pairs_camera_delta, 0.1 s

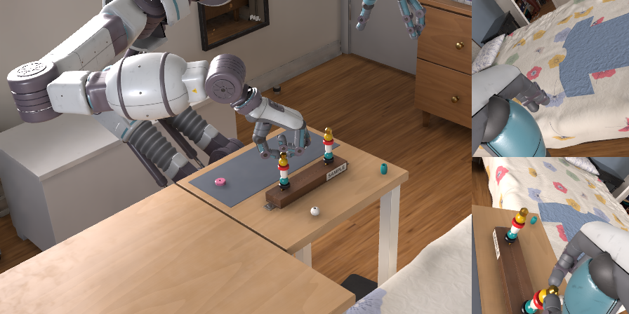R 110 3 1791, 7 85 52, 100 -7 -2, 3, tips 24 40 133, 27 73 136, 9 54 85. L 384 -326 1987, 7 85 52, -87 -20 44, 119, tips 22 14 152, 30 -130 154, 6 -130 154. Camera 1058, -7 -85 -52

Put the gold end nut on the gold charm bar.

R: position x=+0 y=+2 z=+1 rotation rx=+0.4 ry=+4.7 rz=+2.9 grip=-3 thumb thumb_x=+0 thumb_y=+2 thumb_z=-1 index index_x=+0 index_y=-1 index_z=-1 middle middle_x=+0 middle_y=+0 middle_z=+0 | L: position x=+0 y=+0 z=+0
